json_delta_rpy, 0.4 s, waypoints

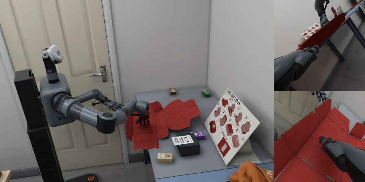R 530 -200 801, -9 -26 -96, 36 89 -28, 28, tips 58 103 74, 33 143 96, 6 153 101, -22 144 97. L 450 215 740, 27 -32 -91, -57 70 -42, 29, tips 58 -103 74, 33 -143 96, 6 -153 102, -22 -144 97. Base. Camera 75 -1518 1770, 28 86 -43, 93 -35 -8

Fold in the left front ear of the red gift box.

{"right": {"position": {"x": -3.3, "y": -2.0, "z": -10.6}, "rotation": {"roll": -3.2, "pitch": 2.7, "yaw": 0.4}, "grip": 0.14, "thumb": {"thumb_x": -0.2, "thumb_y": 0.2, "thumb_z": 0.0}, "index": {"index_x": 0.0, "index_y": 0.5, "index_z": 0.4}, "middle": {"middle_x": 0.0, "middle_y": -8.7, "middle_z": 8.9}, "ring": {"ring_x": 0.2, "ring_y": -0.3, "ring_z": 0.3}}, "left": {"position": {"x": 37.3, "y": -7.7, "z": 20.8}, "rotation": {"roll": 4.0, "pitch": 3.3, "yaw": -6.2}, "index": {"index_x": -0.1, "index_y": 0.3, "index_z": -0.1}, "middle": {"middle_x": 0.0, "middle_y": 0.6, "middle_z": 0.4}, "ring": {"ring_x": 0.0, "ring_y": -0.3, "ring_z": -0.5}}, "base": {"forward": 0.1, "left": 0.0, "turn_left": 0.1}}
